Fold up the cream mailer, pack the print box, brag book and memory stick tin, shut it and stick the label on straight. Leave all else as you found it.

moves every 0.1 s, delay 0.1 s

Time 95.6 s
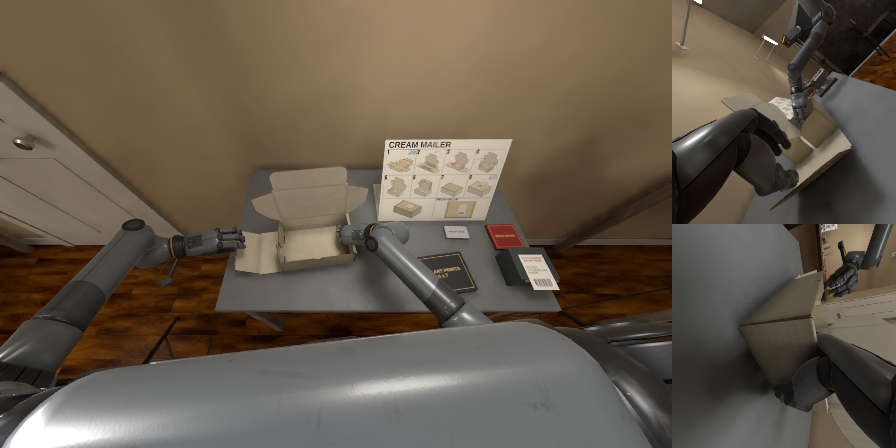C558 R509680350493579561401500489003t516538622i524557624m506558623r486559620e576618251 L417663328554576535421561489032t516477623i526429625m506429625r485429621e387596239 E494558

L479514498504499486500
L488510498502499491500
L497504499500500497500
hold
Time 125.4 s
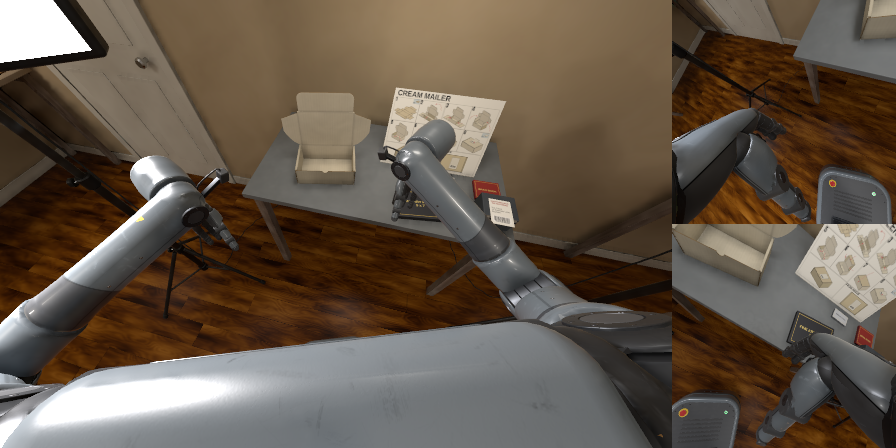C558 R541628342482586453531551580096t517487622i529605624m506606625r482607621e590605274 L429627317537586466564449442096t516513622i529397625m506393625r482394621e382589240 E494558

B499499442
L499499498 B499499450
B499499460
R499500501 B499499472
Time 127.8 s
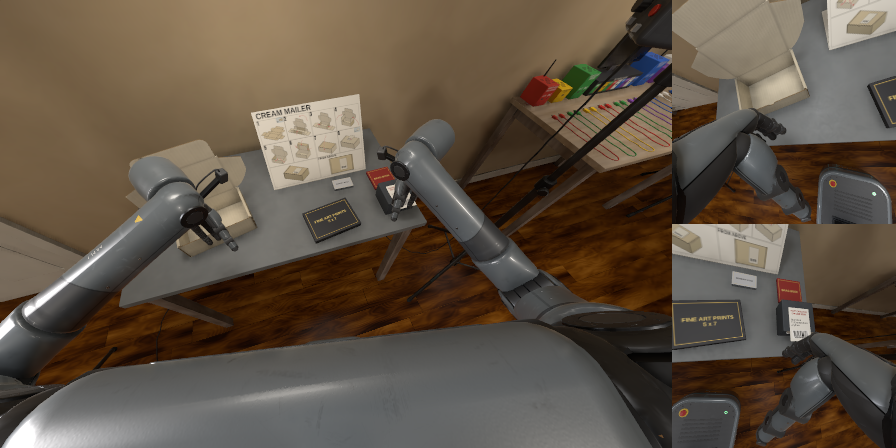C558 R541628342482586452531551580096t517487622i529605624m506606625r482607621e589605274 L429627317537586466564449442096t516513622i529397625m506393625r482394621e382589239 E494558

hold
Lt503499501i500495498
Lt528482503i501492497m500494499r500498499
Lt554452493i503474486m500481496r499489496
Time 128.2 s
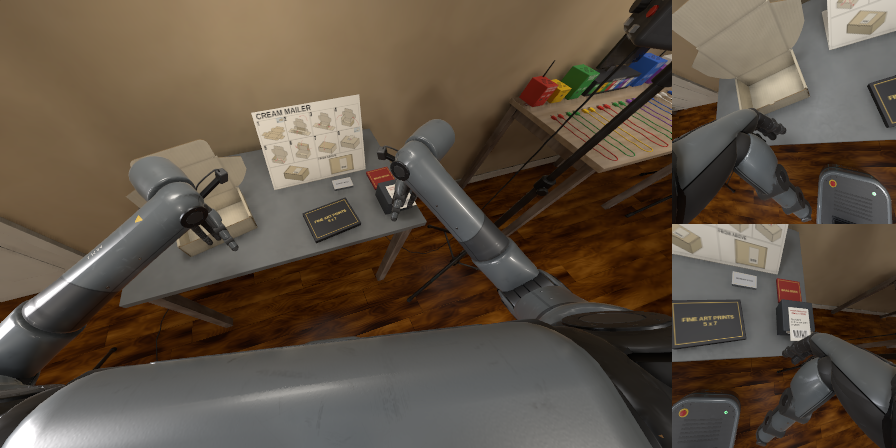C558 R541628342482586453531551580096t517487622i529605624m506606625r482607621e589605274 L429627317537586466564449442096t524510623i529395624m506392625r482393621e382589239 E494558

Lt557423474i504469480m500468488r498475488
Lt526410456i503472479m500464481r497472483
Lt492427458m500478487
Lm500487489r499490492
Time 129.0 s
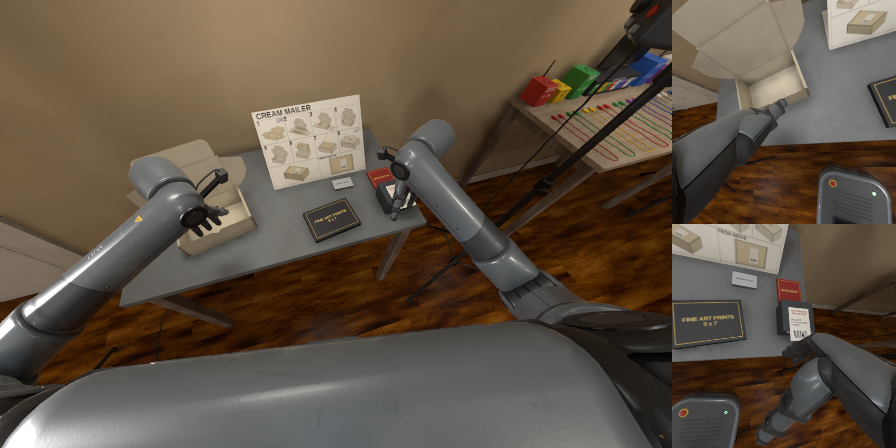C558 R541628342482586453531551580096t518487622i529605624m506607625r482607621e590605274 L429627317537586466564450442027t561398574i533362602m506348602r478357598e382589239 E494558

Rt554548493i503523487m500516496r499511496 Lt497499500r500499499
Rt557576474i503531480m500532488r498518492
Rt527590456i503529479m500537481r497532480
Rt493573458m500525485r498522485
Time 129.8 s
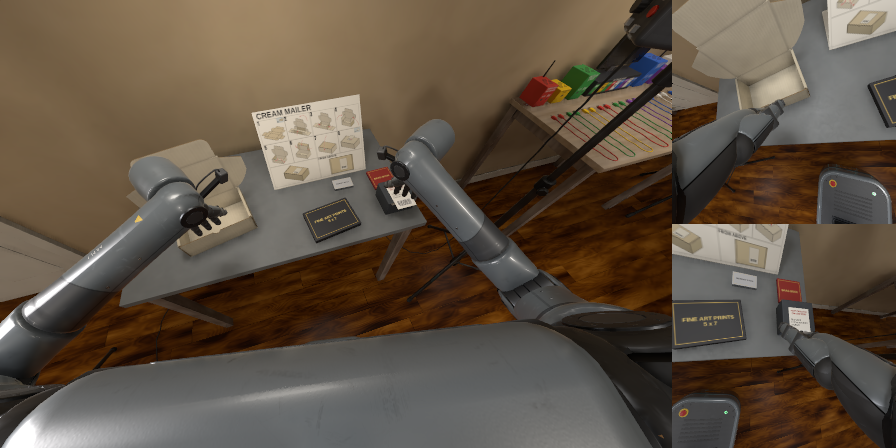C558 R541628342482586453531551580028t562601575i533639601m506652602r478643599e590605274 L429627317537586466564449442027t558397574i533360600m506347601r478356597e382589239 E494558

R489507508500505504500i500500499m500501499e503494507 L516507513502492497500
R482512515499508506500e500494511 L527513523503486495500
R478516519499511507500i501506493e490500511 L535516530504482494500
R474518521499512508500t500500501 L539518532504480493500
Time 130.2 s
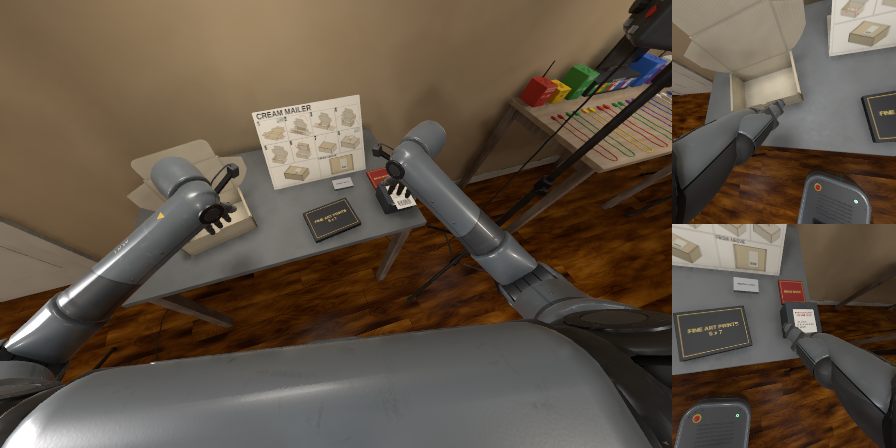C558 R533633348471584454536554576025t559603574i533637603m506653601r478644597e588603278 L440632326548585478570447452027t558397574i533360600m506347601r478356597e389596246 E494558

R473517521500512509500 L539518532505480493500
R473517519500512509500t501500500 L540518532506479492500
R473517519500512509500 L540518532506479492500
R473518520500512509500 L541519532505479493500
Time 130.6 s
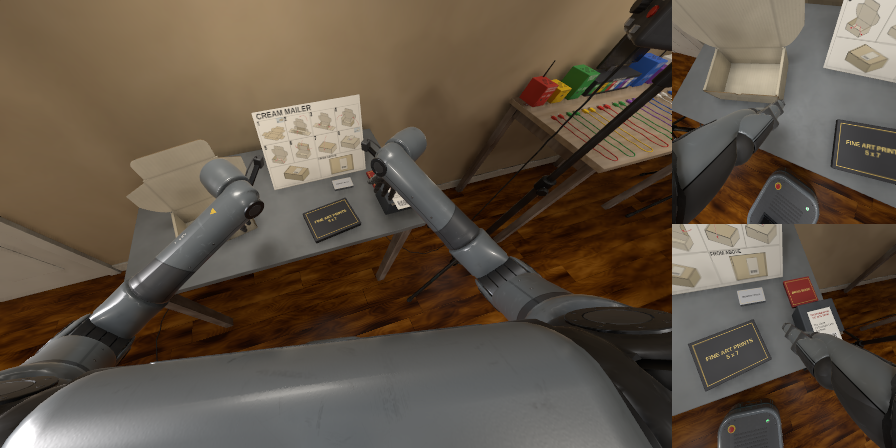C558 R521640357452578460541561568027t560603574i533640600m506653601r478644597e579606282 L458639341562579501576441471027t558397574i533360600m506347601r478356597e403605255 E494558

R473518520500513509500 L541519532505479493500
R473518520499513509500t498501500 L541519532505479493500
R473518519499512509500 L540519532506480493500e536509516
R474517518500511508500 L539518530506480493500e535506515
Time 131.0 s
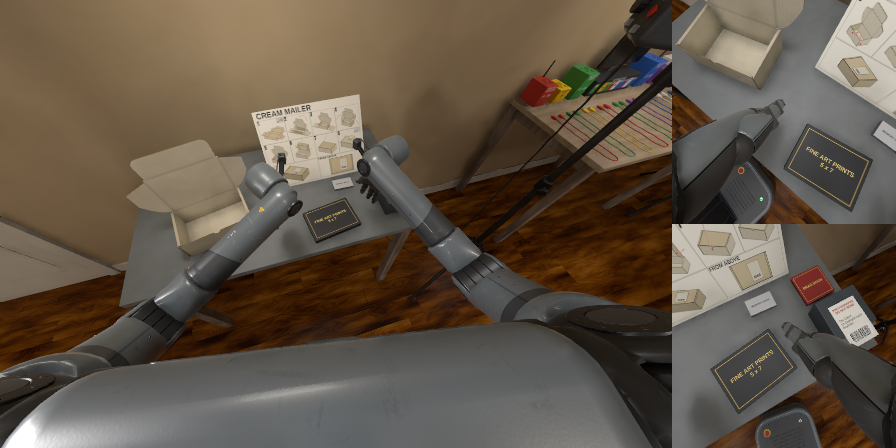C558 R508648366435569469544568559027t560603574i533640600m506653601r478644597e568608284 L476647356566571525575435490027t558397574i533360600m506347601r478356597e419611263 E494558

R477515516500511507500t500500501 L535516527505482494500
R482511513500509505500 L527512521503486495500
R491506506501505503500 L513506510502493497500
R498501501501501501500
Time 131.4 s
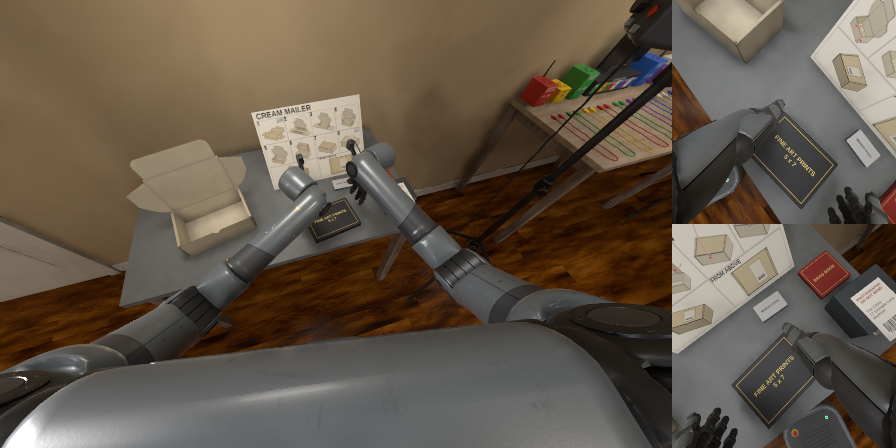C558 R500653372426564477545572553027t560602574i533640600m506653601r478644597e562608285 L487652366564565541571429501027t558397574i533360600m506347601r478356597e430612267 E494558

R500499499t499501500
Rt498501500 L499500499
Rt499501500
Rt497501500
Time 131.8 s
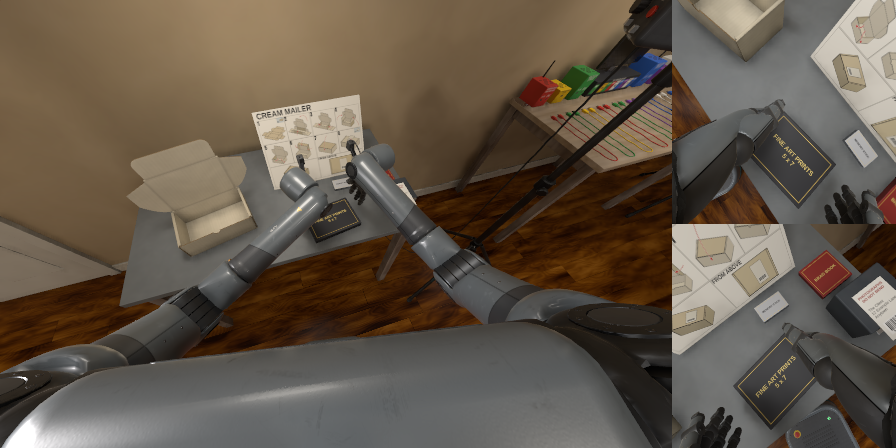C558 R500653372426564477545571554027t559603574i533640600m506653601r478644597e562609286 L487652366564564542571429501027t558397574i533360600m506347601r478356597e430612268 E494558

R502499500t499500500
hold
hold
hold
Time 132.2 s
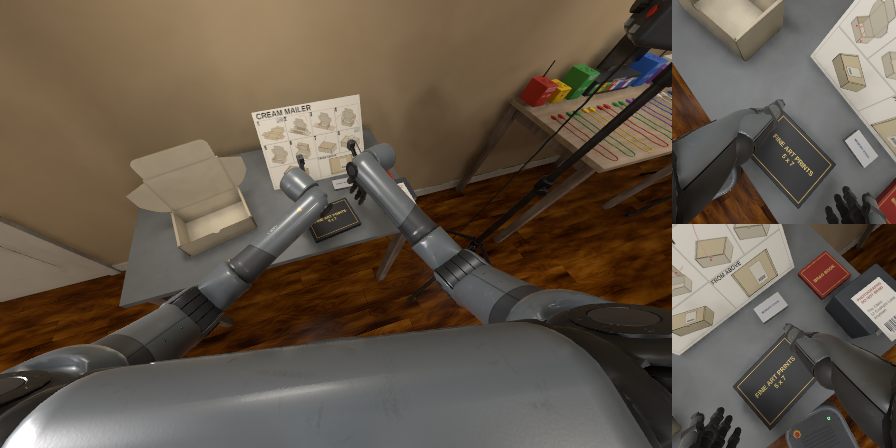C558 R501652372426564477545571554027t558603574i533640600m506653601r478644597e562609286 L487652366564564542571429501027t558397574i533360600m506347601r478356597e430612267 E494558

hold
R500510500 L500510501
R500520499 L501519500500499500500
R500524499500501500500 L502522500
R500522500 L502521500
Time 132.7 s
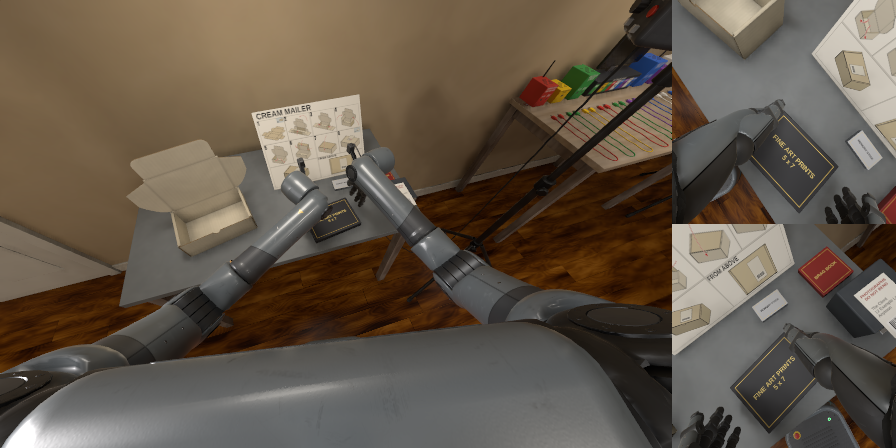C558 R500658372426564477545571553027t558603574i533640600m506653601r478644597e561609285 L487657366564564542571429501027t558397574i533360600m506347601r478356597e432612267 E494558

R500520499 L501520500
R499517499 L501518500e501500501
R496512498 L504511501
R493505497 L506505503
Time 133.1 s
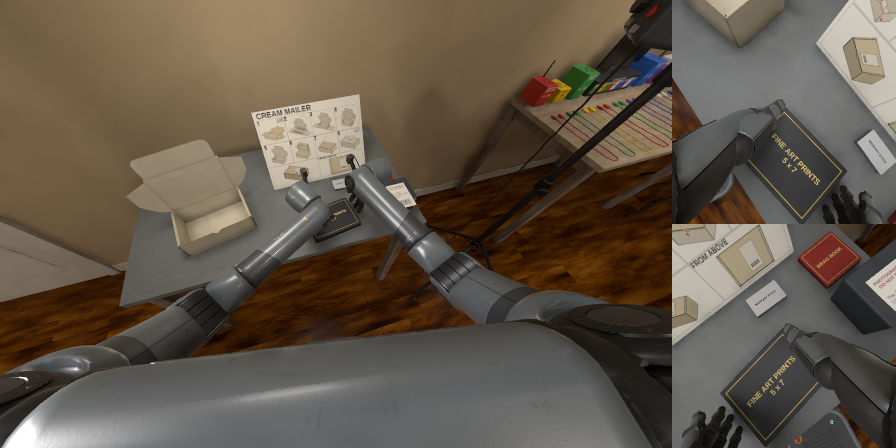C558 R500666371426564478546572553027t558603574i533640600m506653601r478644597e559610284 L488665366564564542571429501027t558397574i533360600m506347601r478356597e433612267 E494558

R493503496 L507502503
R493503496i500502497 L507502503i500497496
R493502496i500502496 L506502503
R493502496m500498502r500500499 L506501503i500497495
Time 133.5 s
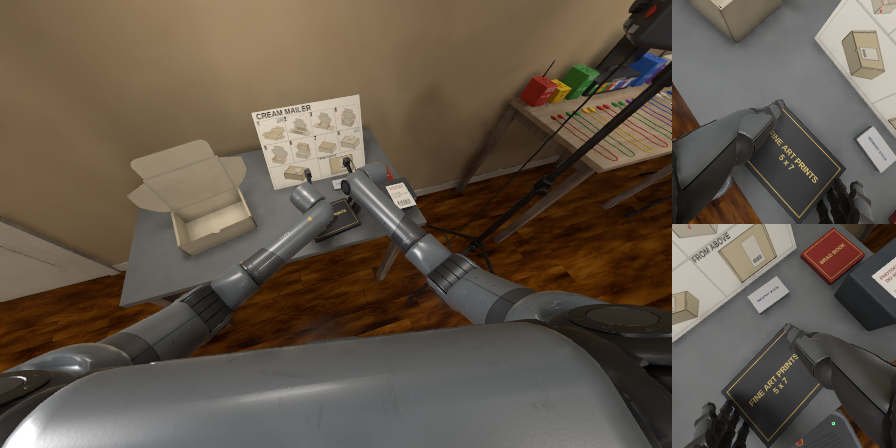C558 R497667371427565479546570554028t558603574i533641599m506654600r478645597e558610284 L491666368563565543571430501028t558397574i533359599m506346600r478356597e435612269 E494558

R494502497i500502496m500498503 L505501503m500501502
R495501498i500502496r500498502 L504500502i500498495
R496498498i500502496r500499502 L503497501m500503504
R497495498i500502495 L503494501i500499496m500502503r500503503
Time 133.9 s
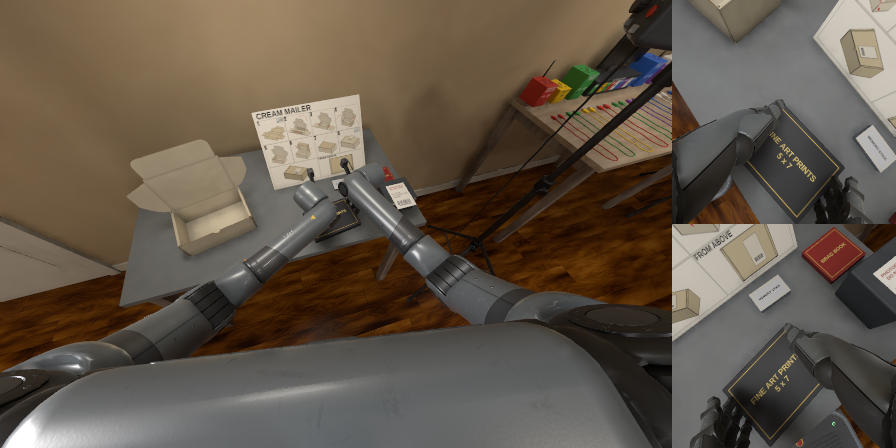C558 R497667370427565479547570554029t558603574i533642598m506656598r478646594e558611284 L492666368562566542572431502030t558397574i533357596m506344598r478354595e436612270 E494558

R497492499m500495506r500497504 L502491502i500499499r500503504
R497489499m500494507 L502489501i500500501
R497481498i500500501r501496505e505498502 L503480500m500504504
R497472498i500500502m500494507r500497504 L504472499i500501502m500504504r500504505
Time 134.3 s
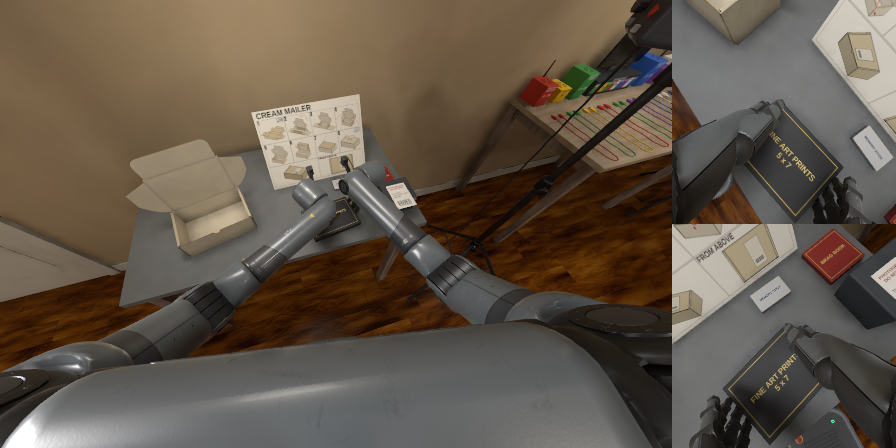C558 R497664370427565478547571553030t558603574i533644593m506655599r478646595e560610283 L492663368563565542572430502031t558397574i533357595m506344598r478354594e435611269 E494558

R497467498i500499503r500497504 L505466499r501505506
R498465496r500498503 L505465498m500506506e496497504
R501466488i500499501r500497503 L509466491m500505506
R505469479r501496504 L513469482r501506506
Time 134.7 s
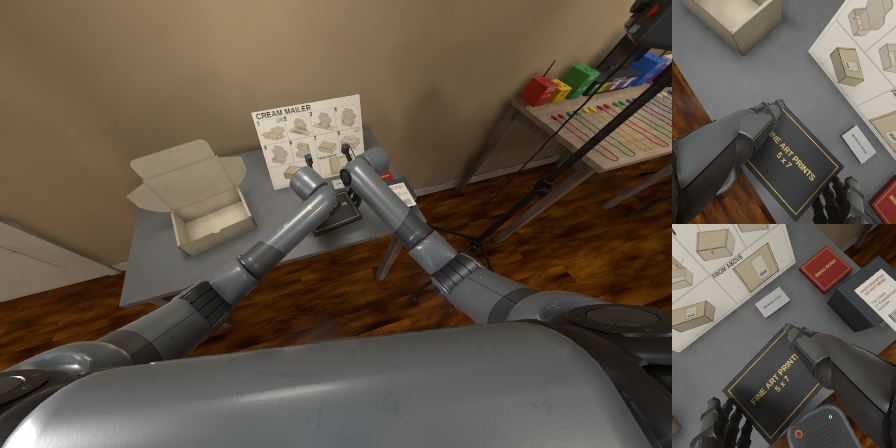C558 R497650369427565479547570553029t558603574i533643596m506654600r478646595e562610283 L492650366562566542572430502030t558397574i533357596m506345599r478354595e434611270 E494558

R509474472m500494506 L517473475m500505506
R510478468r501495505 L519477471m500506507
R512485464m500495505r500497503 L521484467m500507508r501506507e502508486
R513491461r500497502 L523490464501501498500e502508484
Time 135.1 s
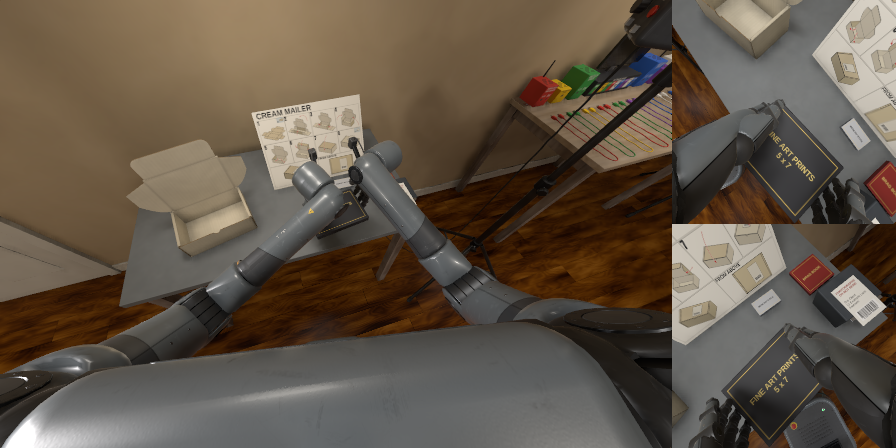C558 R503640358427566479548570553028t558603574i533643597m506652602r478644598e569614274 L497640355562566542572431502030t558397574i533357596m506345599r478354595e434614265 E494558

R513494459r500497501 L523493462m500508509e503508482
R512494461 L522493464r501507508
R506496474r500498500 L515495478
Rr500496502 L508497493m500508508
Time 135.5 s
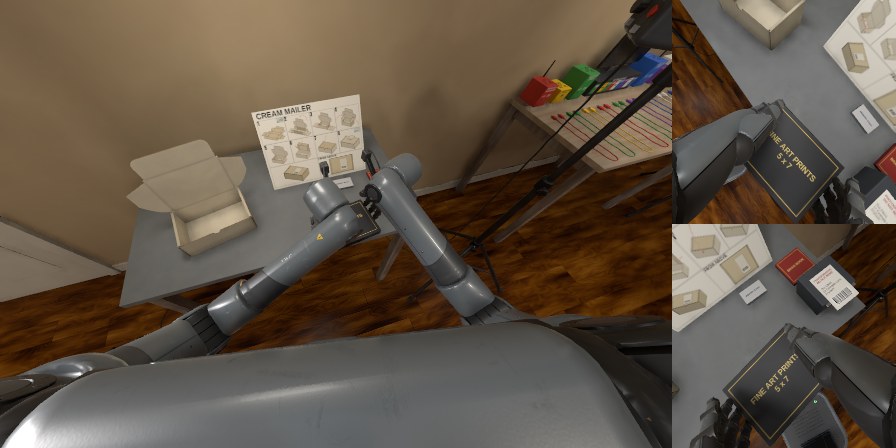C558 R510638342427566479548570554029t558603574i533643597m506654600r478645595e575616262 L505637340562566542572431502029t558397574i533357596m506347601r478356597e435617259 E494558

Rm500493508r500499500
R495500500r501496504
Rm500492509r501496505
Rm500491510r501495507
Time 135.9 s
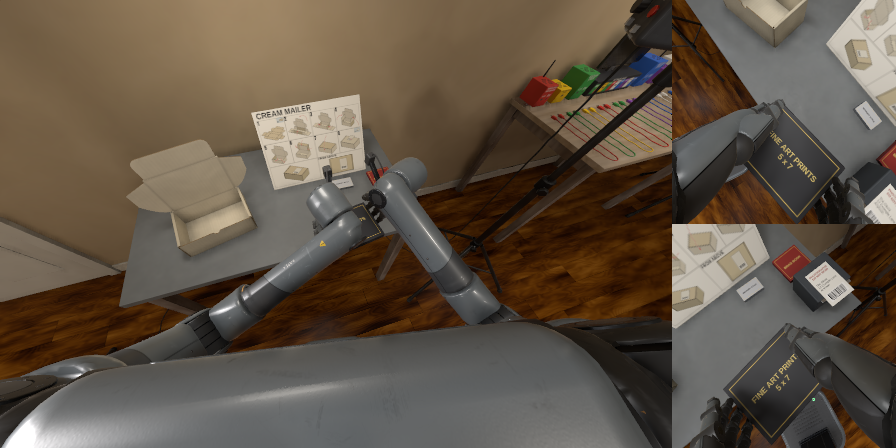C559 R511638341427565479547570553029t558603574i533643597m506655598r478645593e575616261 L505637339562566542572431502028t558397574i533357596m506348602r478356598e436617258 E494558

Rm500491510 B500500501
Rm500490511 B502500506
Rr501495506 B505500516
Rm500490511r501495506 B509500528
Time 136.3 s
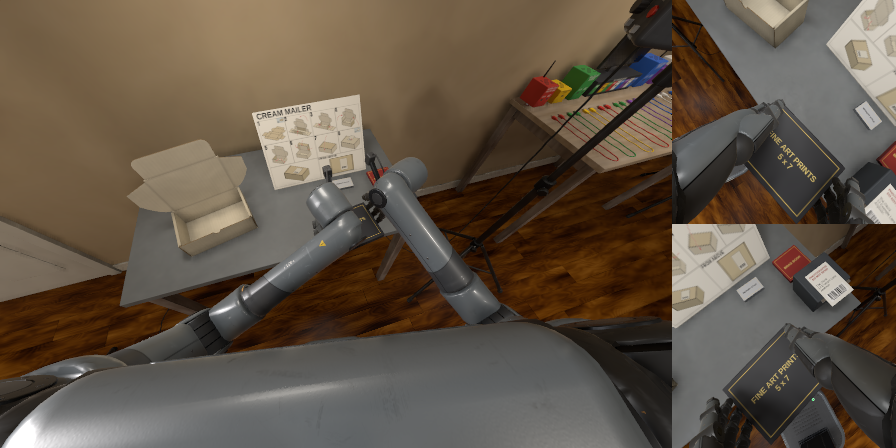C558 R511638342427565479547570553029t558603574i533643597m506654600r478645595e574616263 L505637339562566542572431502029t558397574i533357596m506347601r478356598e435617258 E494558

Rr501495506 L503499502m500507508 B513500537
R493499498m500490511r501496505 Lr501505505 B516501545
R493499498m500490510 L503499501m500507508 B518501553
Rr501495506 B520501559
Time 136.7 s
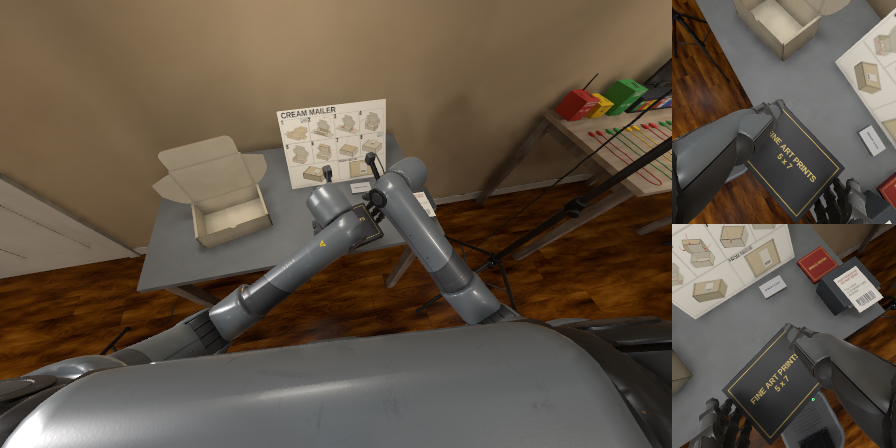C558 R511638342428566479548570553028t558603574i533643597m506654601r478645596e574616264 L505637339562566542572431502029t558397574i533357596m506347601r478356597e434617258 E494558

Rm500490510 L503498501 B522501565
Rr501495506 Lm500507507 B523501571
R493500498499498502500 B524502576
B525502577
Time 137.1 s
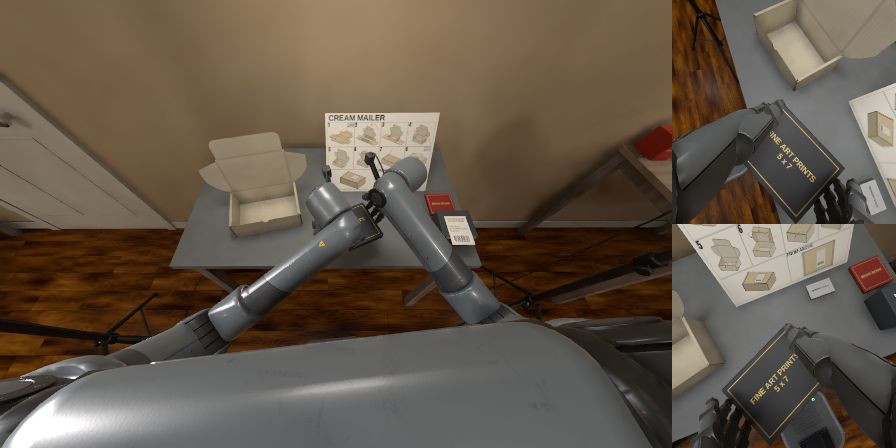C558 R511638342428566479548570553028t558603574i533643597m506653601r478644597e573616265 L504637339562566542572431502029t558397574i533357596m506347601r478356597e434617257 E494558

Lm500507508 B525502577
B525502575
Lm500508509 B524502574
Lm500507508 B522502569
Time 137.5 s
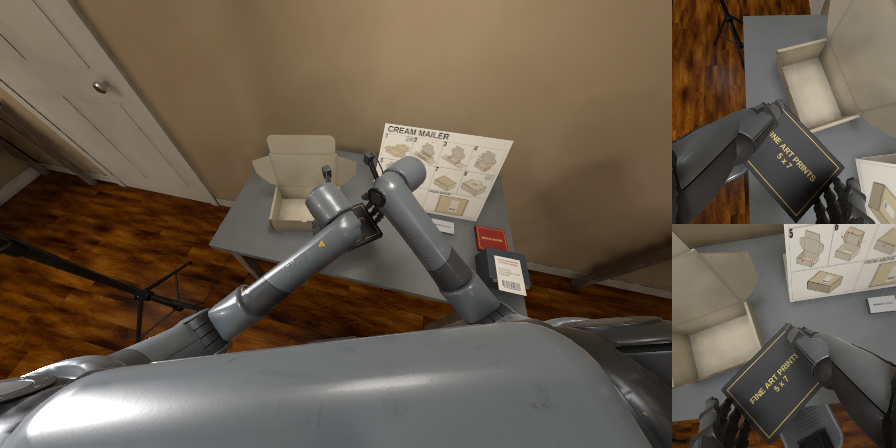C558 R510638342428566478547570554028t558603574i533643597m506653601r478644597e574616265 L505637339562566542572431502029t558397574i533357596m506346601r478355596e434617257 E494558

Lm500508509 B520502563
Rr501496505 B518501557
Rm500490509 Lm500509509 B516501549
R496499496r501496504 Lm500510509r501506507 B512501540
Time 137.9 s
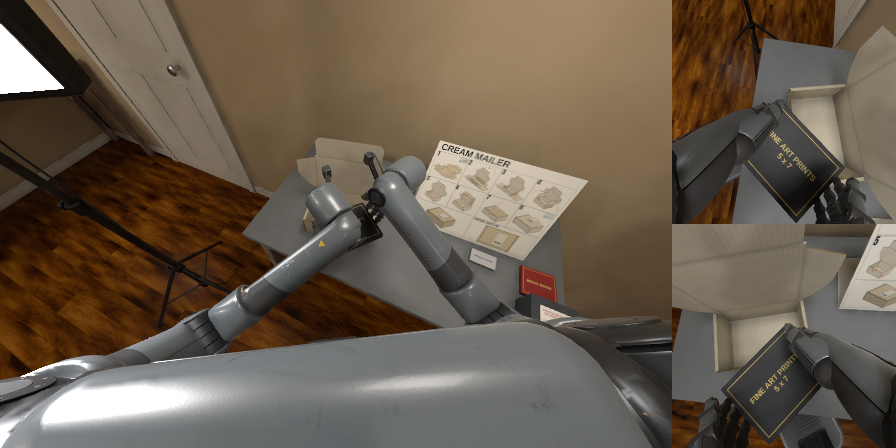C558 R511638342428566478548570554028t558603574i533643597m506653601r478644597e574616264 L505637339562566542572431502029t558397574i533357596m506346601r478356597e435617257 E494558

L506498500m500509509 B509501531
R496499496500500503500m500490510 Lm500508508 B506501521
R496498496
L507498500r501505506
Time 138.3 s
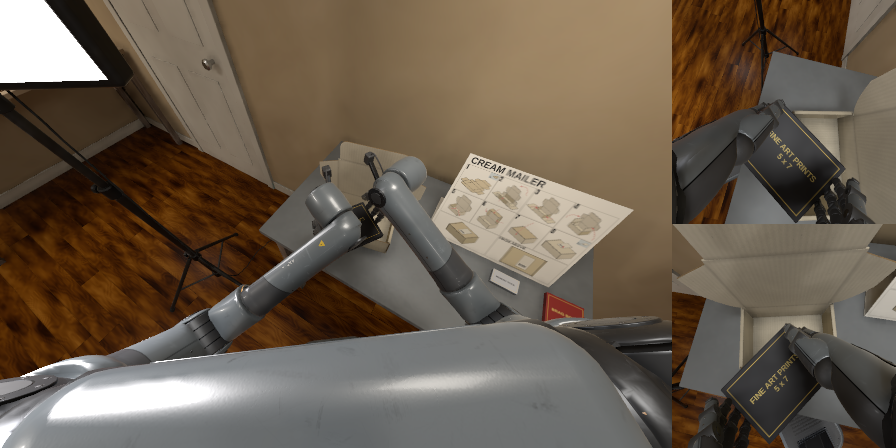C558 R511638342428566479548570554028t558603574i533643597m506653601r478644597e575616261 L505637339562566542572431502029t558397574i533357596m506347601r478356597e435617258 E494558

Lr501505505
R496499497 Lr501506506
Lr501507507
Lr501506506
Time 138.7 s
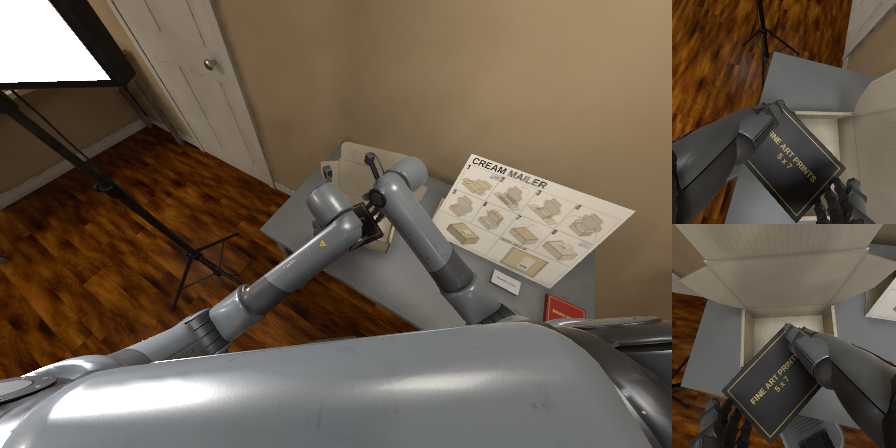C558 R511638342428566479548569554028t558603574i533643597m506653601r478644597e575616262 L505637339562566542572431502029t558397574i533357596m506347601r478356597e435617258 E494558

L504498501
hold
Rm500490511 Li500500501m500509509
hold
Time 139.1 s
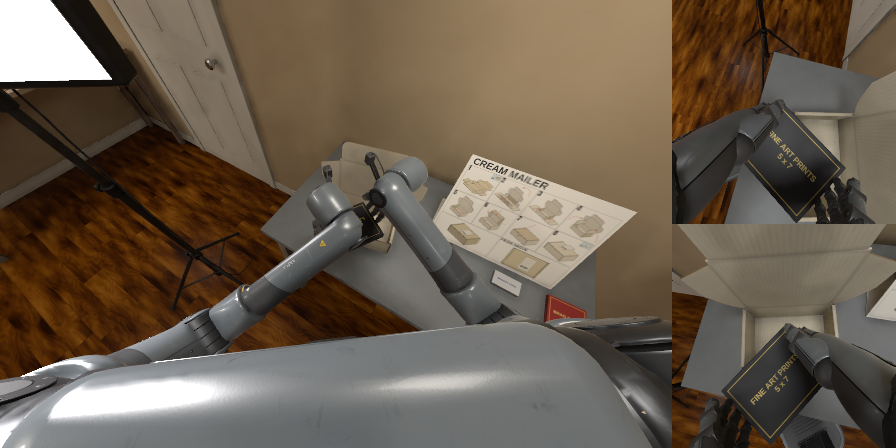C558 R511638342428566479548570554028t558603574i533643597m506653601r478644597e575616261 L505637339562566542572431502029t558397574i533357596m506347601r478356597e436617258 E494558

hold
R494497497498503504500m500490510 L507496503501505496500
R494495497498508505500m500491509 L510494507502511495500
R496495499498512505500 L512493511502516495500
